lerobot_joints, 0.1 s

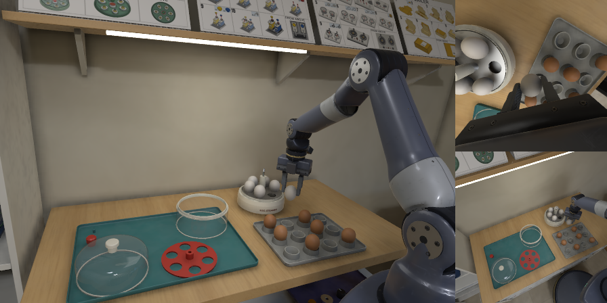R joints 18 46 75 0 60 47, 547 -162 123, 0 0 -100, -91 -42 1, 42. Torso joints 572. Base. Camera -52 612 540, 75 -59 -29, -60 -79 7
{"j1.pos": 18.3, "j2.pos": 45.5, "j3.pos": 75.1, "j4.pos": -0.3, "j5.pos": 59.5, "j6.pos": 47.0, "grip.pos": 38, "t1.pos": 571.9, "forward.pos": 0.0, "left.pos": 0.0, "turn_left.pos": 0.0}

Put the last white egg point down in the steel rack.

{"j1.pos": 17.3, "j2.pos": 50.8, "j3.pos": 65.4, "j4.pos": -0.2, "j5.pos": 63.5, "j6.pos": 56.9, "grip.pos": 33, "t1.pos": 571.9, "forward.pos": -0.1, "left.pos": -0.2, "turn_left.pos": 0.0}
